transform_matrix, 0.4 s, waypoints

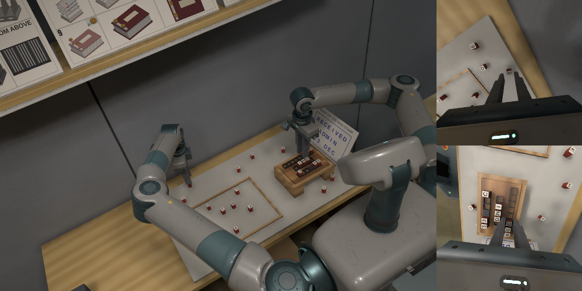R 570 -179 931, 1 0 -100, 100 2 1, 22. L 764 246 887, 4 -2 -100, 93 -38 5, 28. Base. Camera -229 418 1968, 69 -23 -69, -46 -87 -17
right matrix: -0.015 1.000 0.010 0.570 1.000 0.015 -0.004 -0.179 -0.004 0.010 -1.000 0.931; gripper: 0.022
left matrix: 0.377 0.925 0.043 0.764 0.926 -0.377 -0.022 0.246 -0.004 0.048 -0.999 0.887; gripper: 0.028
base: 0.000 0.000 0.000

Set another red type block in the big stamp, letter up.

right matrix: 0.336 0.942 0.006 0.521 0.942 -0.336 -0.007 -0.185 -0.005 0.008 -1.000 0.953
left matrix: 0.390 0.920 0.045 0.764 0.921 -0.390 -0.020 0.246 -0.001 0.049 -0.999 0.888
